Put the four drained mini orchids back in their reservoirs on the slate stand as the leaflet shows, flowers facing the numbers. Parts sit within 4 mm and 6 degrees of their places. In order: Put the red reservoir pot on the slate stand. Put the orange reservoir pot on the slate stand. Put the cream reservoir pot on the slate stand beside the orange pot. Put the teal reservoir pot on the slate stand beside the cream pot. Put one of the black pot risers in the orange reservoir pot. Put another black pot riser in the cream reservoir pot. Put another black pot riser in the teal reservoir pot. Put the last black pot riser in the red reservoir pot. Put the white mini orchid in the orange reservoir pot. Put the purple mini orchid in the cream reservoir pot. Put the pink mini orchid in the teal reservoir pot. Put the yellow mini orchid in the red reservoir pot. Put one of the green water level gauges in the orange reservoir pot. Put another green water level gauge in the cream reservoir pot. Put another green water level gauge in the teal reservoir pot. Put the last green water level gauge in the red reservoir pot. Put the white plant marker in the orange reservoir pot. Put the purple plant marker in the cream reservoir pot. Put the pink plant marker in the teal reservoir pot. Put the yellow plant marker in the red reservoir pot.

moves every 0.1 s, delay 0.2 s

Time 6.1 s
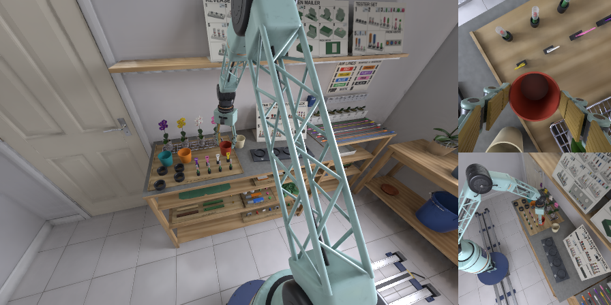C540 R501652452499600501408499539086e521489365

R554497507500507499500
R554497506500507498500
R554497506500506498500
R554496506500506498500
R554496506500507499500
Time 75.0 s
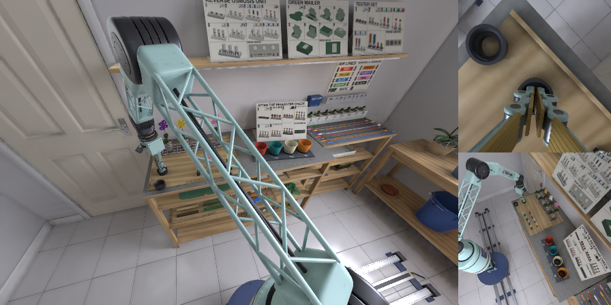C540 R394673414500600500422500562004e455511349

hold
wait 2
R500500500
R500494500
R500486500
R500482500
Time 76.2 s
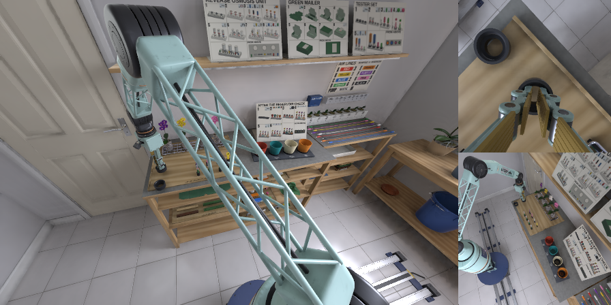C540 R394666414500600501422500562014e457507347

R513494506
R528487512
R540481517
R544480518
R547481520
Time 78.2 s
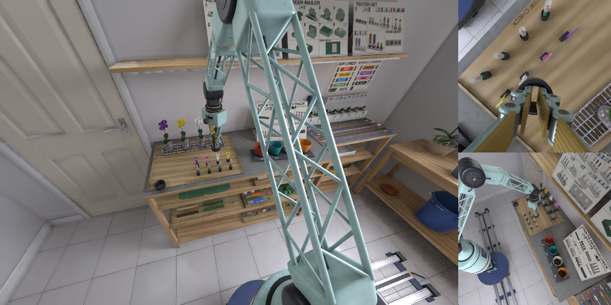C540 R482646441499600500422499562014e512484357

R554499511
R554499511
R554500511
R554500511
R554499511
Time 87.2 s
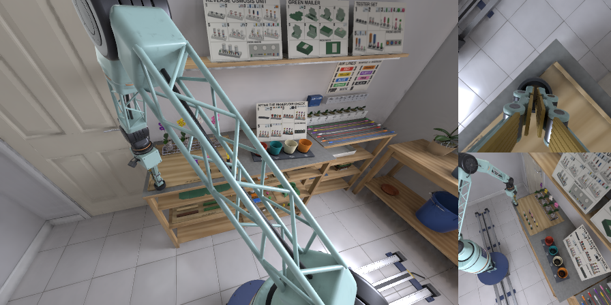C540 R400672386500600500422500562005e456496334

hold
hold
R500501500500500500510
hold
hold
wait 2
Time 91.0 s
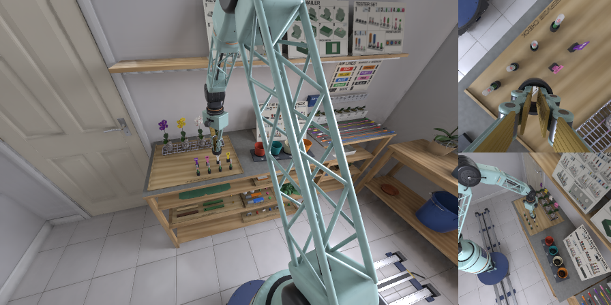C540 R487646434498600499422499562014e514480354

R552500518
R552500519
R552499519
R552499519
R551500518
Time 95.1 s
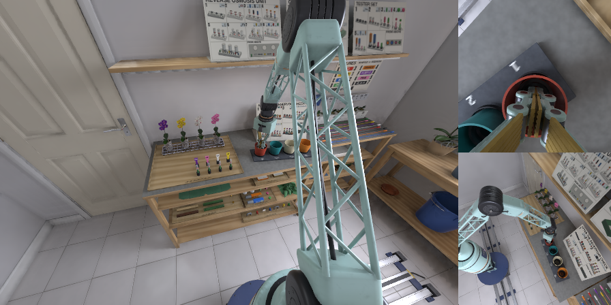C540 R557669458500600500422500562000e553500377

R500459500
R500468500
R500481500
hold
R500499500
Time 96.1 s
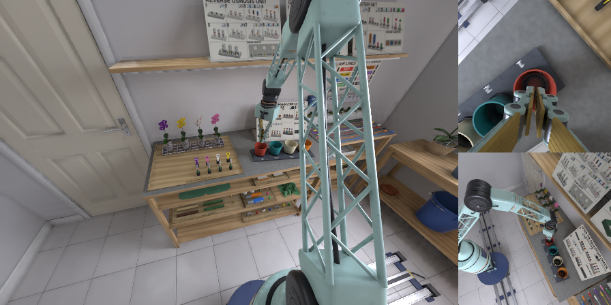C540 R554649459499600500420499561004e551488367

R449495505503488497540
R446495505503487498540
R446495505503487499540
R447495505504487499527
R446494506504486499500
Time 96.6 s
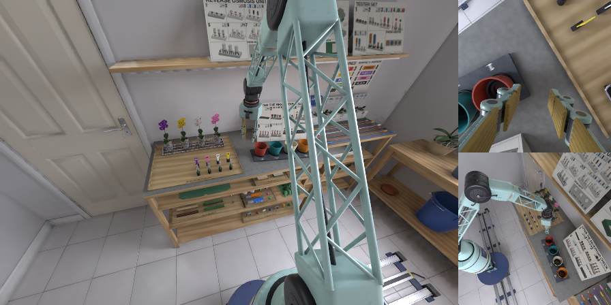C540 R528646461503600506409501541066e535487365

R446494506504486500500
R447494506504487500500
R447495505504487500500
R446495505505487501500
R447495505505487501500
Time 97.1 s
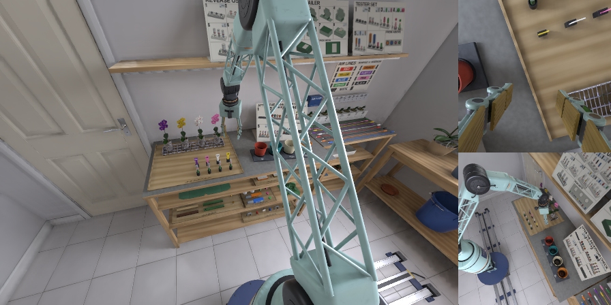C540 R502643464504599513402501520078e522487363

R447494505504486501500
R446495506504486501500
R447496505504487502500
R447495505504487502500
R450496505504488502500
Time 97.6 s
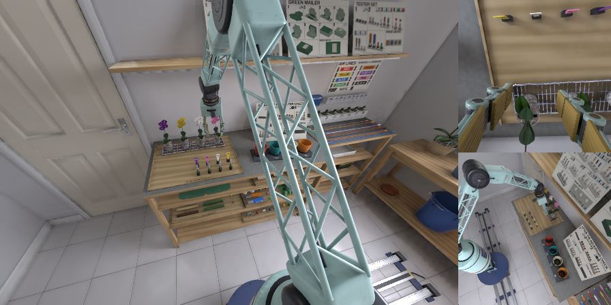C540 R470640468500598521400501492078e505489360

R460496505504490502500
R472497503503492502500
R486498502
R496500501501499502500
hold
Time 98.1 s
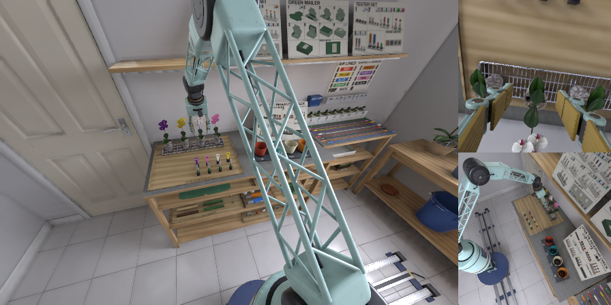C540 R451638469495597525403502476078e497491359

R501500500
R499502501
R497510509
R495520519500500501500
R494531524
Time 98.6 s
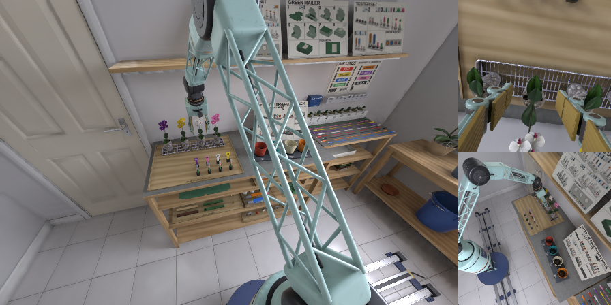C540 R451639470494597525403500476078e497491359

R494533523
R495530517
R497524511
R499513505
hold
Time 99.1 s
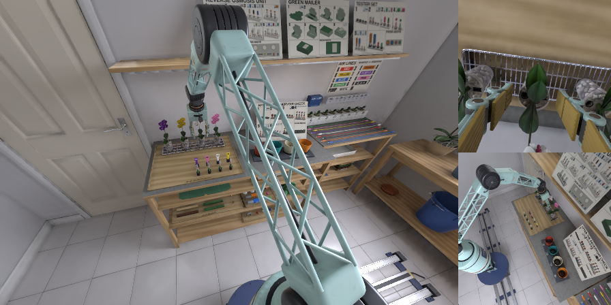C540 R448654480494597524403500476079e494505370

hold
hold
R500501500500500500471
hold
R500500500
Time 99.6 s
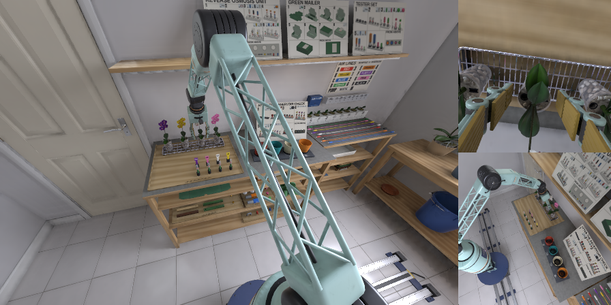C540 R448656481493597525403499476078e493507371

hold
hold
hold
R500499500
R500493500500500500493
R500487500
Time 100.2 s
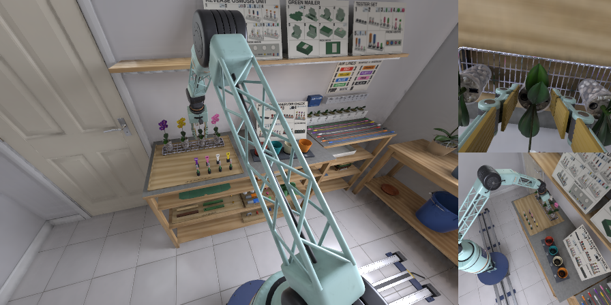C540 R448656481493597525403499476056e493507371

R500484500
R500487500
R500493500
R500497500
hold
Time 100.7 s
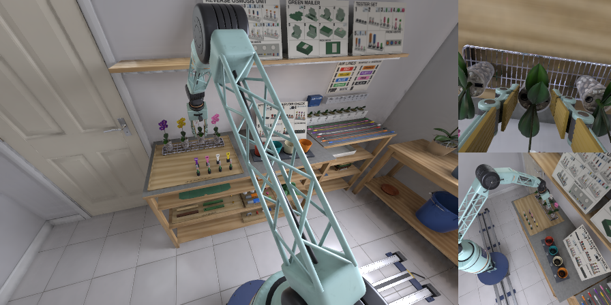C540 R448650481493597525403499476056e494504370

hold
R511493491
R524486482
R535478474501501501500
R540477471
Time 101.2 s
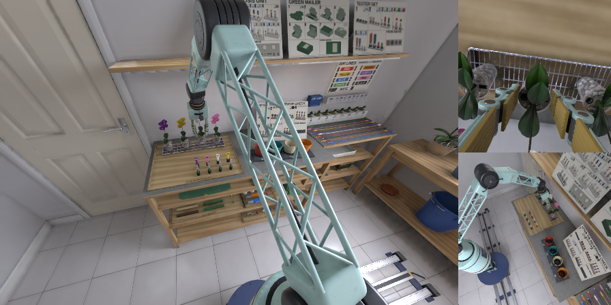C540 R453647478493596526403500476056e497499366

R542477469498501499500
R543476469
R545478472497501498500
R547480474497502499500
R549482478
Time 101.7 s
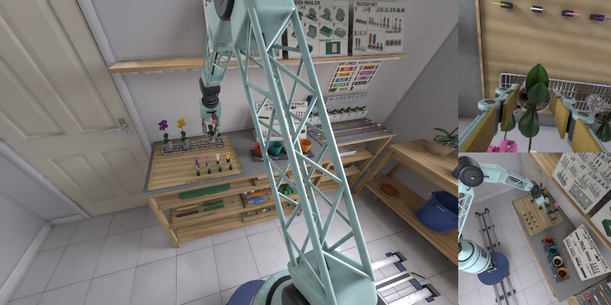C540 R473636463492596528403499477056e509482355

R551484481497501499500
R553487485
R555489488498501498500
R556492493499502498500
R556494496
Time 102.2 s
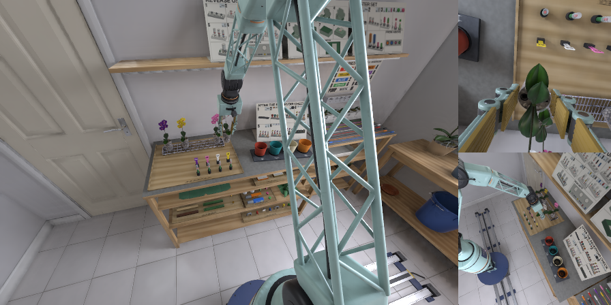C540 R503627452493596526402498479056e527468342

R557497501
R557500503499501499500
R557502506499502499500
R557502508
R557503508
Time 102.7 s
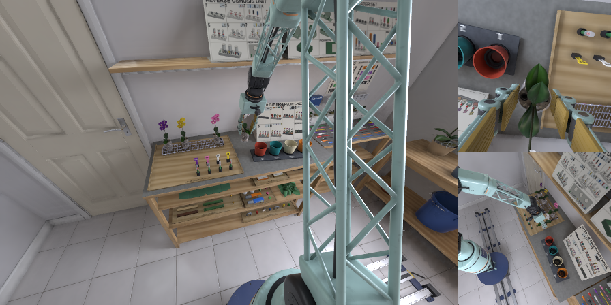C540 R533626452493596526402498481056e543466342

R557503508500502498500
R556503508
R556503508
R556503508501501499500
R556503508
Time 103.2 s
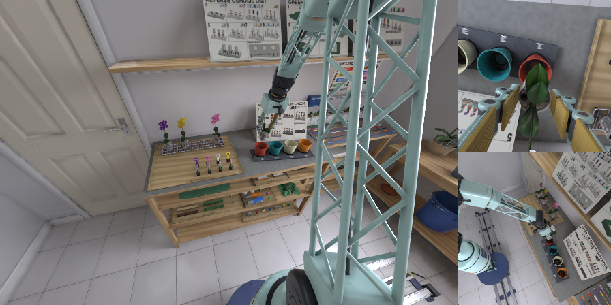C540 R560628455494597525402498483056e555469345

R556503508500502499500
R556503508
R556503508
R556502508501501498500
R556503508501502498500
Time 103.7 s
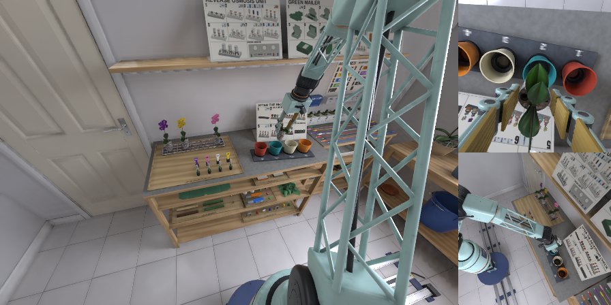C540 R594629460494597524401498484056e574475349

R556503508
R556503508
R555504508501502499500
R552504507
R547505507
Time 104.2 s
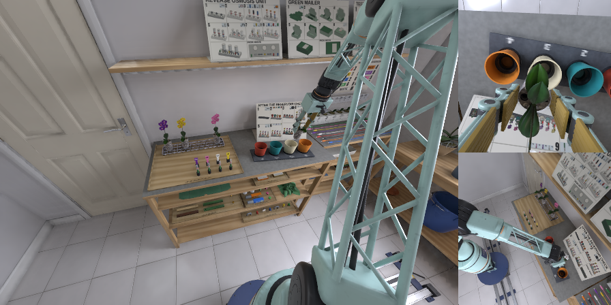C540 R621631464495597524401498486056e587481352

R533511505
R517517503
R506513501
hold
hold
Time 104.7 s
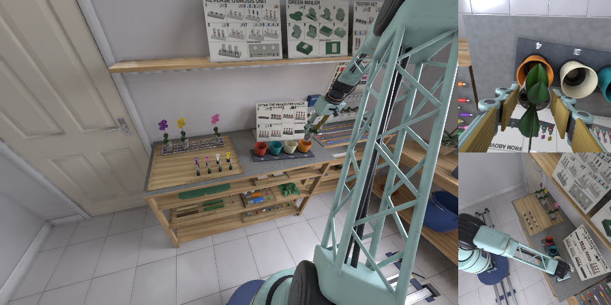C540 R639638466495597525401498487056e600490357

hold
hold
hold
R499514500501501500500
R499528500
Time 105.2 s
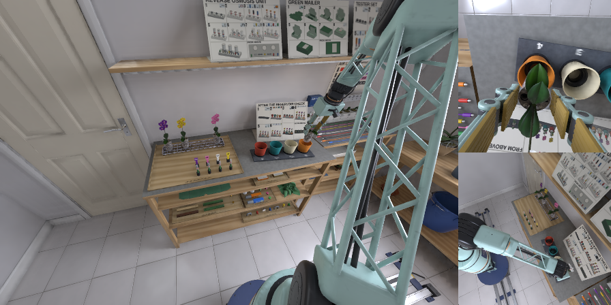C540 R639637466496597525401499487056e599489357

R500535501
R500529500
R500523499
R500517499
R500508499
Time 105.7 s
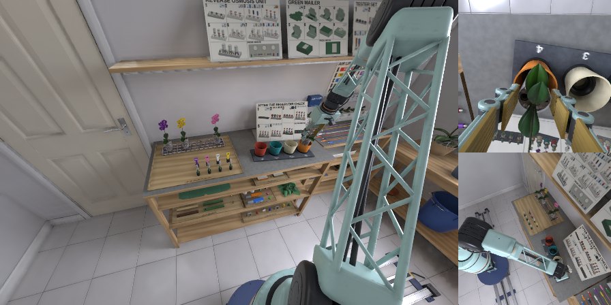C540 R639651466496597526401499488056e601495361

R500502500
hold
hold
R500500500500500500522
hold
hold
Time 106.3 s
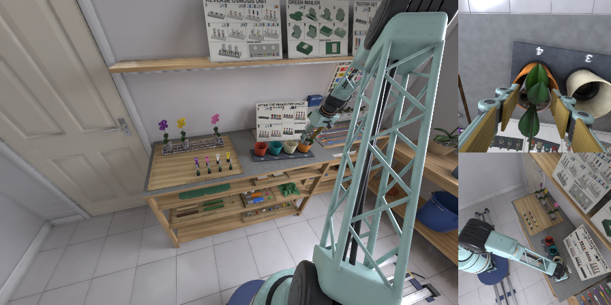C540 R639655466496597526401499488056e602497363

hold
hold
hold
R500497499
R499485496
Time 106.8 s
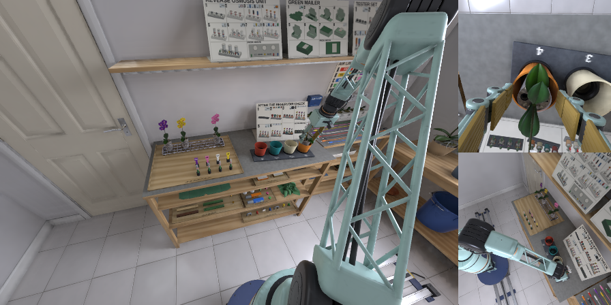C540 R639655466496596526401500488078e602497363

R497471493
R488458493
R479454497
R472453500
R469455501499499501500
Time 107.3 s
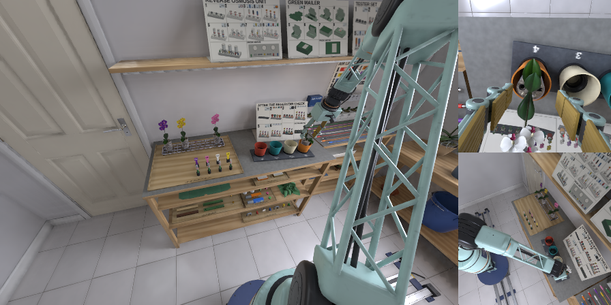C540 R635641464497596527401500488078e599490357

R466457502
R463459502499499501500
R459463502
R455467500499498500500
R452473500
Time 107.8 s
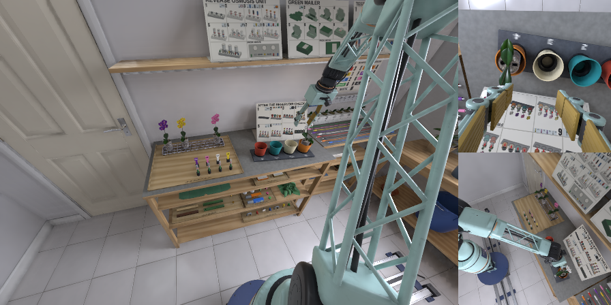C540 R618618464496596527401500487078e586477348

R449480500
R447487499499499501500
R446492498
R446498498
R445504498499498502500
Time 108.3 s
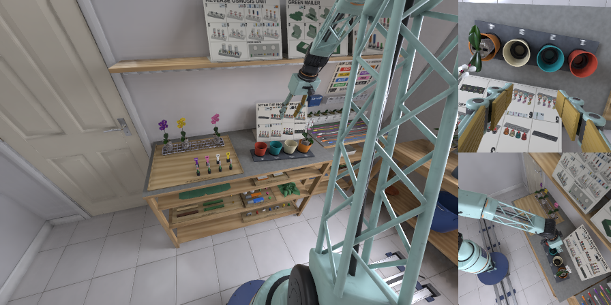C540 R588605464497596526401501486078e568467341

R445508497
R446509497
R446510497500499501500
R446511496
R446510496500499501500
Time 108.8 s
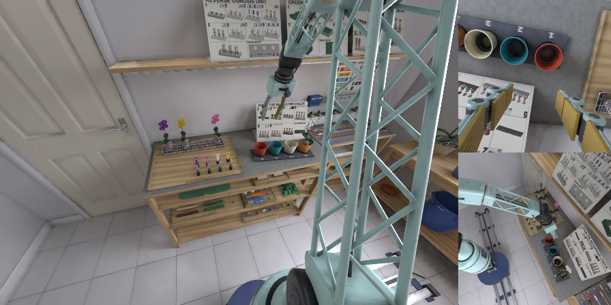C540 R561609463496597526401500484078e557466340

R446511496
R446511497500498501500
R446511497
R446510496
R446510497500499502500
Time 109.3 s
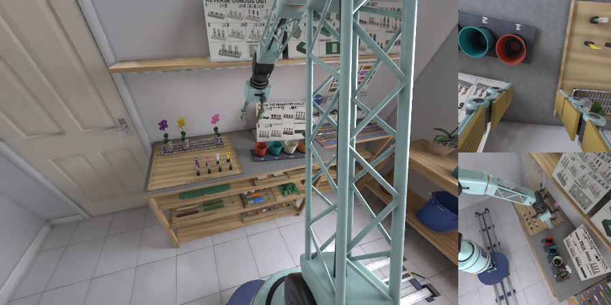C540 R532615461497597526402501482078e543466342

R446511497
R447511497
R446511496500499501500
R446511497500498501500
R446510497
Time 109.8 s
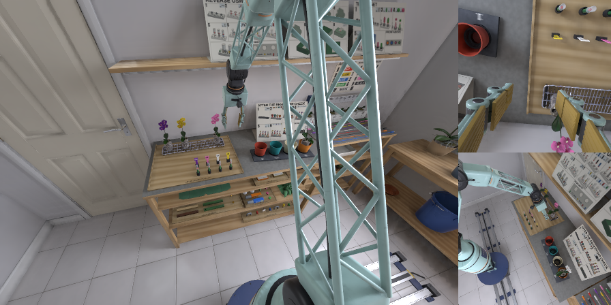C540 R503620460496597526402501482078e528469344

R446511497
R446511496
R446510497500499501500
R446510497500498501500
R446510497
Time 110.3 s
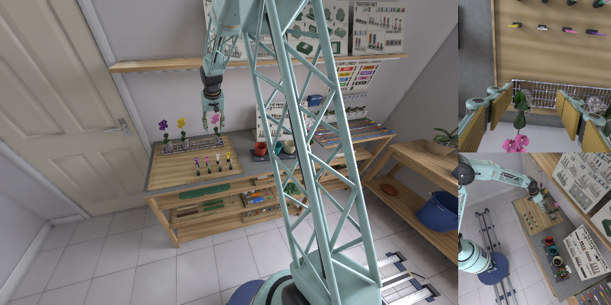C540 R474626458496597525402501481078e513475347

R446510497501499502500
R445510497501499502500
R446509497
R446509498501499501500
R446508498501498501500
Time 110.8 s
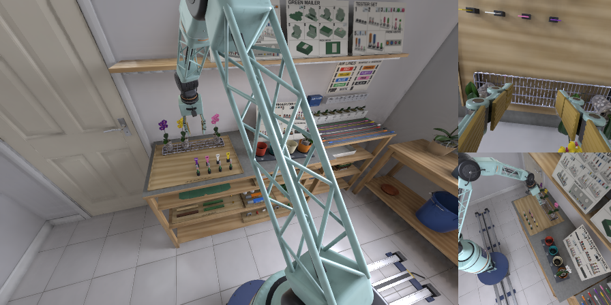C540 R442632456496597525402501479078e493484349

R445508498
R445507498
R445508498
R446508498501499502500
R450506499501498502500
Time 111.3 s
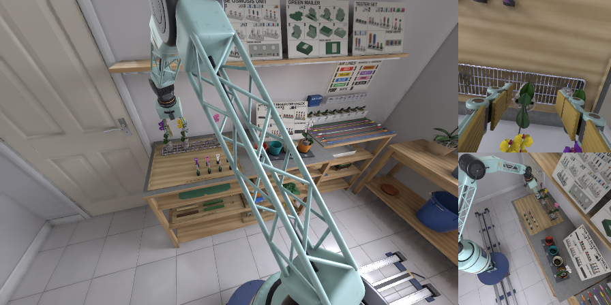C540 R415635456496597525403501478078e479493351

R460504499
R471504500
R485502500
R495501500
hold
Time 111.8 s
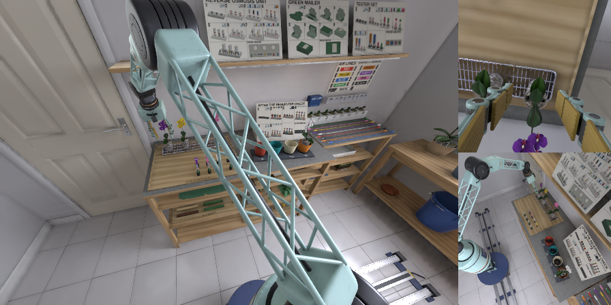C540 R393638455495597525403501476078e465504352

hold
R498510510
R495521520
R494532526
R494533523
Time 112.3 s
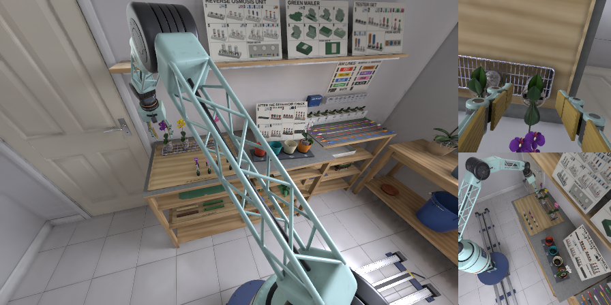C540 R392642459494597525403500476078e464509355

R495529518501499501500
R497525512
R500513505
R500504502
hold
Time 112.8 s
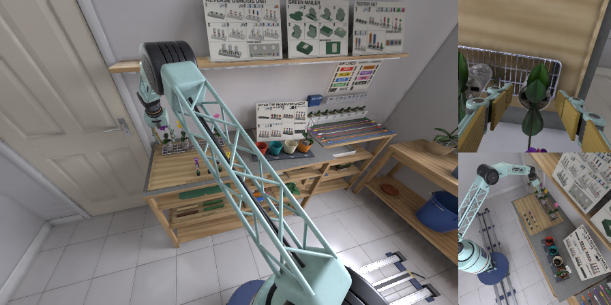C540 R390656467494597524403500475078e460522362

hold
R500501500500500500472
hold
hold
hold
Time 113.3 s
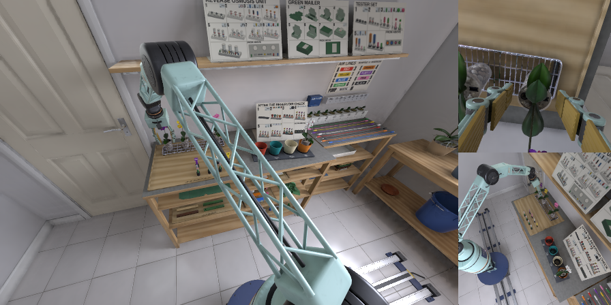C540 R390656467493597525403500475077e460522363

hold
hold
R500499500
R500493500500500500493
R500487500
R501484499
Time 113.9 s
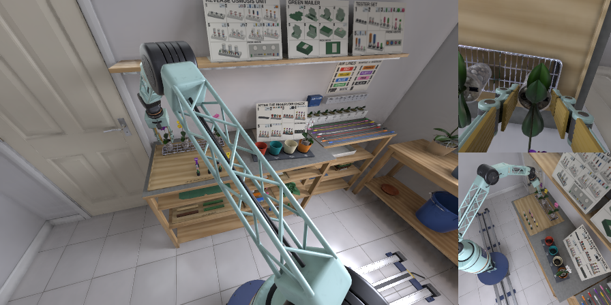C540 R390655467493597525403500475056e461521362

R500487500
R500492500
hold
hold
hold
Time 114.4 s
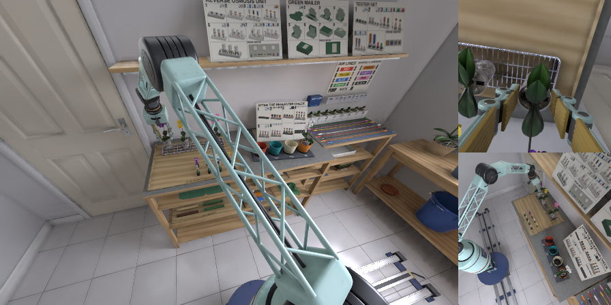C540 R390650467493597525403500475056e461519361

hold
R511495491
R524490481500501500500
R535484472
R539483468
R542484467498501499500
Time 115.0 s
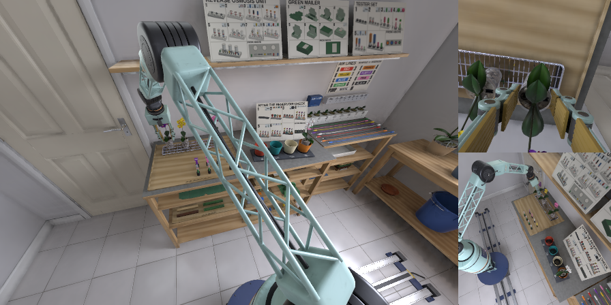C540 R396647462493596527403499476056e464512358

R544484469
R546486473497501498500
R548487477
R550488481497502498500
R552490485
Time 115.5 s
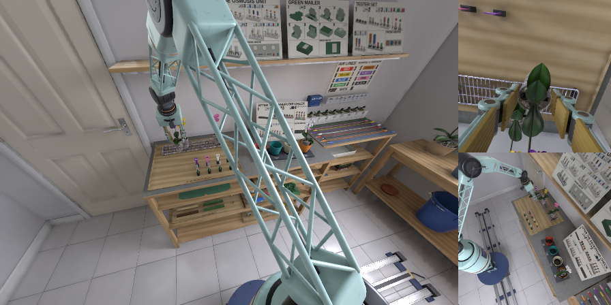C540 R420639446492596528403498477056e479489346

R554492490
R554493494498501498500
R555495499
R555497503498502498500
R555499507
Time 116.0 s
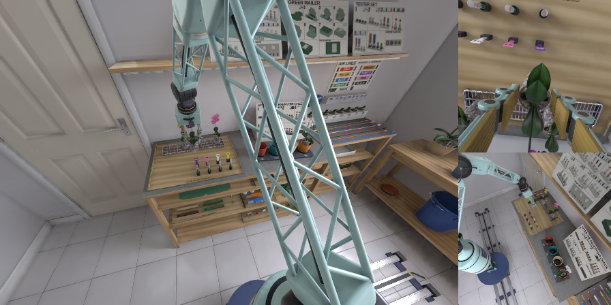C540 R448635439493596527402498479056e496476340

R555500510
R554499512
R554500512500501499500
R554500512500502499500
R554501512
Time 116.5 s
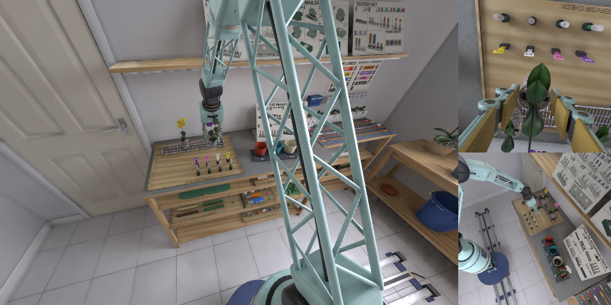C540 R477634443493597525402498480056e511471342

R554501512
R554500512501501498500
R554500512
R554500512500502499500
R554500512
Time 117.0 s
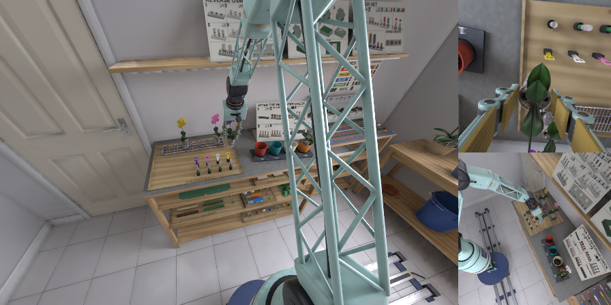C540 R507635450494597525402499481056e527470345

R554500512
R554500512501501498500
R554501512
R555500510
R554499509500502499500
